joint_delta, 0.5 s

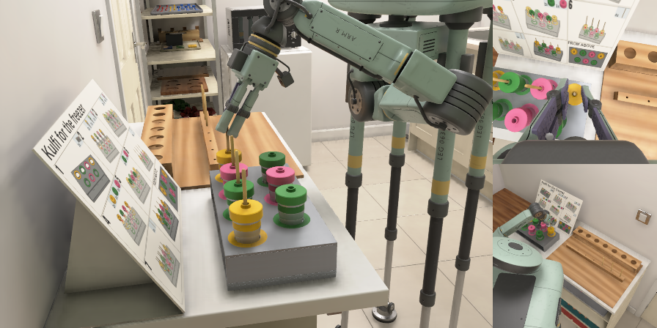R joints -62 99 54 116 83 93 145, 700 -20 1037, 46 -20 -87, -39 -92 0, 22. Torso joints 577. Base. Camera 1230 656 1296, -60 -71 -37, -75 66 -4

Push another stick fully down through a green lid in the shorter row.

R556573446468430527470500 B500500500
